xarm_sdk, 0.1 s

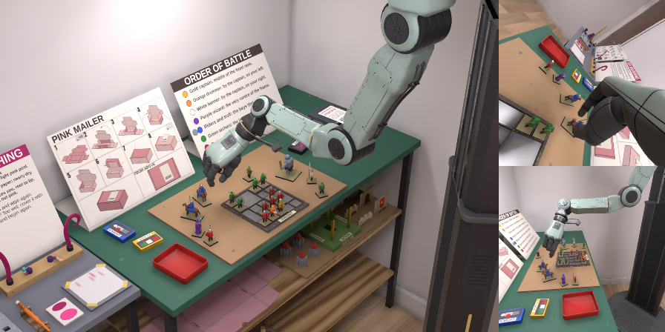R 562 -308 103, 27 -19 -94, 73 67 8, 8, tips 19 37 148, 21 76 150, 8 53 83, -13 48 77. Base. Camera 287 1518 1370, 8 -83 -55, -100 -9 -1
arm.set_servo_cartesian([562.3, -308.3, 102.7, 175.2, 18.6, 131.0])
arm.set_gripper_position(59)
arm.move_thumb(19.2, 37.1, 148.0)
arm.move_index(21.1, 75.7, 150.0)
arm.move_middle(8.3, 52.8, 83.1)
arm.move_ring(-13.1, 48.3, 76.6)
base.move(0.0, 0.0, 0.0)

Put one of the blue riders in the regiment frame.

arm.set_servo_cartesian([601.4, -320.2, 103.4, 174.7, 22.9, 127.9])
arm.set_gripper_position(62)
arm.move_thumb(19.2, 36.1, 148.9)
arm.move_index(21.0, 76.0, 149.9)
arm.move_middle(8.3, 52.4, 88.1)
arm.move_ring(-13.2, 48.5, 79.5)
base.move(-0.1, 0.0, 0.0)
